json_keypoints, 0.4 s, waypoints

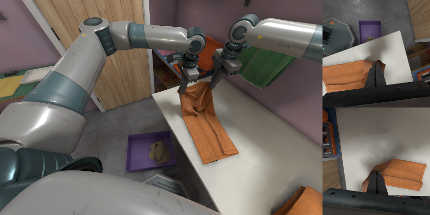R 647 -94 201, 8 5 -100, -85 -52 -10, 3. L 593 54 167, 8 5 -100, 85 52 9, 3. Base. Head 18 50. Camera 130 23 569, 61 20 -77, 31 -95 0
{"right": {"points": [637.7, -99.7, 320.2, 657.1, -88.0, 201.8, 637.9, -99.7, 199.7]}, "left": {"points": [583.8, 47.9, 286.6, 602.9, 59.6, 168.2, 583.5, 47.8, 166.1]}, "base": [0.0, 0.0, 0.000], "head": [0.312, 0.874]}

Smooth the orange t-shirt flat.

{"right": {"points": [678.1, -88.8, 298.4, 696.6, -77.5, 179.7, 675.8, -90.1, 177.8]}, "left": {"points": [617.0, 56.9, 268.7, 633.5, 67.6, 149.9, 616.4, 57.2, 148.3]}}
